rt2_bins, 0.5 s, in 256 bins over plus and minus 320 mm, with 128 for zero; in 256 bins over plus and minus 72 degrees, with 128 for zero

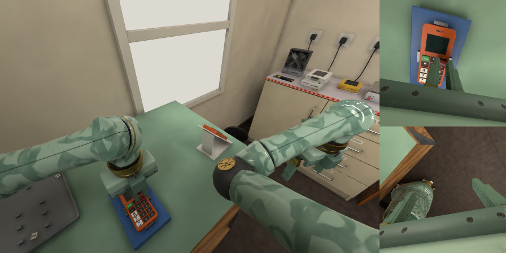R 402 -424 47, 0 0 -100, 2 -100 0, 110. L 434 69 59, 0 0 -100, 47 -88 0, 13. Base. Camera 204 -18 461, 75 -17 -63, -21 -98 0

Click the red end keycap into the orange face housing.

0 128 128 128 128 128 128 0 128 128 124 128 128 131 255 128 128 128
